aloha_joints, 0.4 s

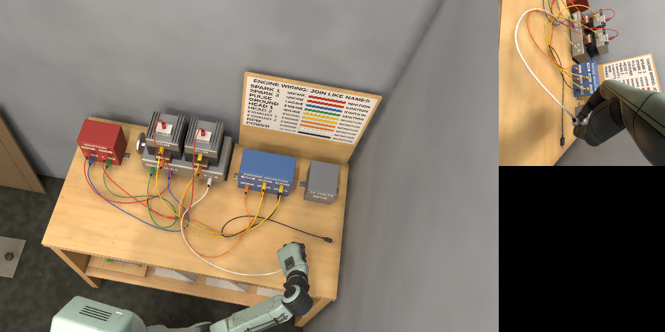R joints 54 20 108 47 -95 -93, 538 -365 152, 48 -37 -79, 69 72 7, 1, tips 18 39 148, 23 65 150, 8 54 75, -13 52 67. Torso joints 588. Base. Camera 36 -247 1746, 43 8 -90, 30 -95 6
[0.944, 0.357, 1.888, 0.812, -1.661, -1.624, 0.01, 0.018, 0.039, 0.148, 0.023, 0.065, 0.150, 0.008, 0.054, 0.075, -0.013, 0.052, 0.067, 0.588, 0.000, 0.000, 0.000]

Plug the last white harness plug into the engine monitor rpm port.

[0.809, 0.524, 1.742, 0.998, -1.822, -1.702, 0.00, 0.027, 0.075, 0.133, 0.028, 0.032, 0.132, 0.008, 0.053, 0.076, -0.013, 0.052, 0.067, 0.588, 0.000, 0.000, 0.000]
